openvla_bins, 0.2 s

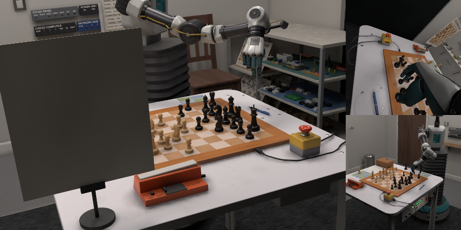R 322 -156 1626, 7 94 33, -31 34 -89, 45, tips 15 17 124, 23 77 125, 6 76 126, -10 40 66, -21 39 60. Base. Camera 591, -7 -94 -33

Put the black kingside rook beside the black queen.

129 113 124 127 129 127 118 128 128 128 128 128 128 128 128 128 128 128 128 128 128 128 128 128 128
